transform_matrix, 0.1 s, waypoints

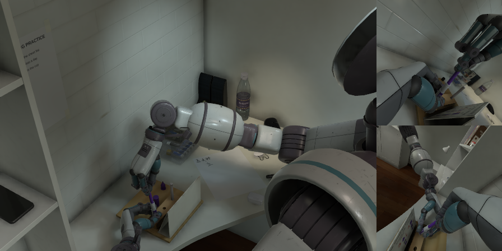R 653 156 176, 0 0 -100, -18 98 0, 0, tips 19 53 152, 25 68 155, 9 54 86. L 645 149 64, 9 -94 -32, -100 -9 0, 9, tips 21 -43 152, 33 -71 154, 9 -73 154. Base. Camera -236 706 1177, 63 -51 -59, -65 -76 -3
right matrix: -0.983 -0.181 -0.002 0.653 -0.181 0.983 -0.001 0.156 0.003 -0.001 -1.000 0.176; gripper: 0.000; thumb: 0.019 0.053 0.152; index: 0.025 0.068 0.155; middle: 0.009 0.054 0.086
left matrix: 0.025 -0.996 0.088 0.645 -0.317 -0.091 -0.944 0.149 0.948 -0.004 -0.318 0.064; gripper: 0.009; thumb: 0.021 -0.043 0.152; index: 0.033 -0.071 0.154; middle: 0.009 -0.073 0.154
base: 0.000 0.000 0.000

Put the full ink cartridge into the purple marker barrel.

right matrix: -0.984 -0.179 -0.005 0.651 -0.179 0.984 0.000 0.152 0.005 0.001 -1.000 0.128; thumb: 0.022 0.058 0.151; index: 0.026 0.061 0.153
left matrix: 0.020 -0.995 0.093 0.646 -0.318 -0.094 -0.943 0.149 0.948 -0.011 -0.319 0.064; gripper: 0.000; thumb: 0.022 -0.058 0.147; index: 0.032 -0.064 0.152; middle: 0.008 -0.064 0.150
